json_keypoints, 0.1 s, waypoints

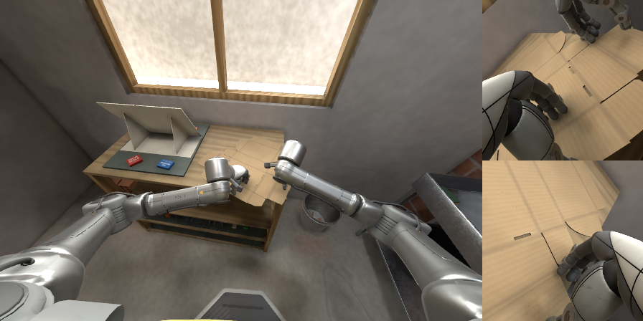R 601 -158 806, -23 -14 -96, 97 -2 -23, 58, tips 12 13 134, 25 88 135, 7 88 135, -11 89 131. L 566 35 798, 0 0 -100, -86 50 0, 63, tips 12 -11 134, 24 -91 135, 6 -90 135, -11 -92 131. Base. Head 3 45. Camera 136 4 1396, 71 4 -71, 6 -100 0
{"right": {"points": [628.3, -141.9, 921.9, 562.7, -157.7, 815.3, 638.8, -159.2, 797.4], "thumb": [12.5, 13.5, 134.1], "index": [25.0, 87.7, 135.2], "middle": [6.6, 88.2, 134.9], "ring": [-11.2, 88.6, 131.3]}, "left": {"points": [565.6, 34.1, 918.4, 529.9, 55.5, 798.4, 601.9, 13.7, 798.4], "thumb": [12.1, -10.9, 134.0], "index": [24.4, -90.6, 135.3], "middle": [6.3, -90.3, 135.0], "ring": [-11.2, -91.6, 131.0]}, "base": [0.0, 0.0, 0.000], "head": [0.058, 0.781]}

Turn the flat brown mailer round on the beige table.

{"right": {"points": [589.0, -139.5, 925.5, 522.1, -153.7, 819.4, 597.9, -157.9, 800.9], "thumb": [12.1, 13.6, 134.1], "index": [25.8, 86.3, 135.9], "middle": [6.3, 87.4, 135.1], "ring": [-11.2, 89.0, 131.3]}, "left": {"points": [538.7, 43.9, 914.6, 503.6, 67.8, 795.0, 571.8, 20.9, 794.3], "thumb": [12.1, -10.3, 134.1], "index": [24.6, -90.9, 135.4], "middle": [6.3, -88.9, 135.1], "ring": [-11.2, -91.5, 131.0]}, "base": [0.3, 0.1, 0.000], "head": [0.052, 0.781]}
